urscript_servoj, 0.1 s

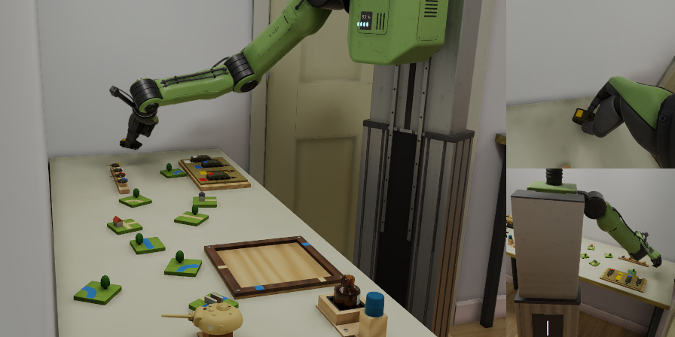R joints 4 48 77 -103 144, 331 -641 72, 13 -45 -88, -86 -50 13, 12, tips 15 29 124, 16 66 126, 7 45 63, -10 43 56. Torso joints 755. Base. Camera 1287 765 463, -69 -67 -27, -70 71 3
servoj([0.0615, 0.8310, 1.3398, -1.8009, 2.5123])
rq_move(224)
set_thumb([0.015, 0.029, 0.124])
set_index([0.016, 0.066, 0.126])
set_middle([0.007, 0.045, 0.063])
set_ring([-0.010, 0.043, 0.056])
set_torso([0.755])
set_base([0.000, 0.000, 0.0000])

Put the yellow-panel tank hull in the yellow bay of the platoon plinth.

servoj([-0.1263, 0.8450, 1.6042, -1.8680, 2.5878])
rq_move(255)
set_thumb([0.016, 0.038, 0.122])
set_index([0.017, 0.056, 0.123])
set_ring([-0.010, 0.042, 0.056])
